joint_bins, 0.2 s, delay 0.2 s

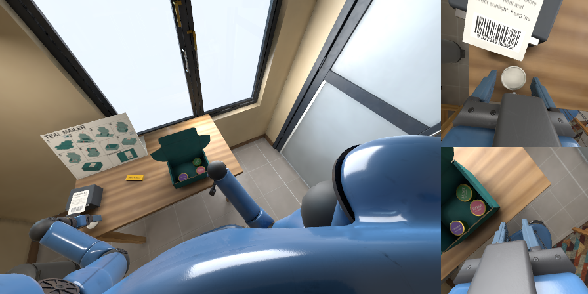R joints -27 -8 123 -16 -102 46, 411 -116 138, 32 -14 -94, -41 -91 0, 32. L joints 52 15 78 11 -83 -47, 410 575 33, 26 2 -97, 10 -100 0, 75. Torso joints 687. Base. Camera 99 -21 862, 54 -17 -82, -30 -95 0

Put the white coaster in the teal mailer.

128 128 128 128 128 128 88 128 128 126 128 130 128 204 128 128 128 128
